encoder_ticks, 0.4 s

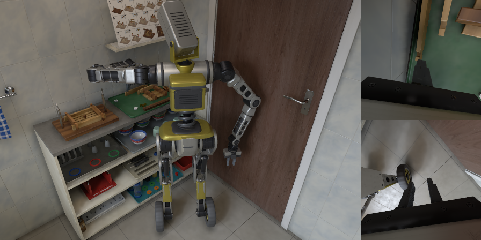R joints 16 45 -112 69 0 -23 106, 80 -331 466, 0 0 -100, 0 -100 0, 30. L joints 72 67 -83 108 60 -79 -12, 465 350 891, 28 19 -94, -79 -52 -34, 0. Torso joints 412. Base. Camera -1273 160 1743, 83 -9 -55, -11 -99 0
2230,2558,772,2839,2045,1791,3252,30,2867,2805,1100,3281,2736,1154,1917,0,412,0,0,2048

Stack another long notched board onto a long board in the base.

2230,2557,771,2839,2045,1791,3252,30,2873,2753,1105,3249,2732,1129,1948,25,412,0,0,2048
